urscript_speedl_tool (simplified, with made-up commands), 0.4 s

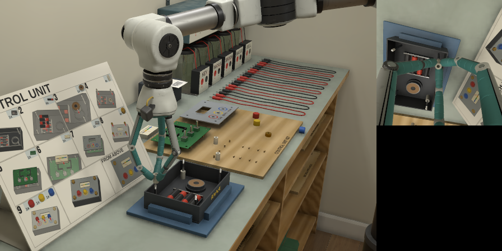R -47 526 1012, 0 100 0, -75 0 66, 7, tips 0 -11 198, 8 4 199, -9 5 199. Base. Camera 616, 2 37 93, 100 -5 0

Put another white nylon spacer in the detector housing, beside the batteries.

speedl(in_tool([0.000, 0.002, 0.022, 0.00, 0.00, 0.00]), a=5)
rq_move(255)
set_thumb([0.000, 0.000, 0.000])
set_index([0.000, 0.000, 0.000])
set_middle([0.000, 0.000, 0.000])
set_base([0.000, 0.000, 0.000])
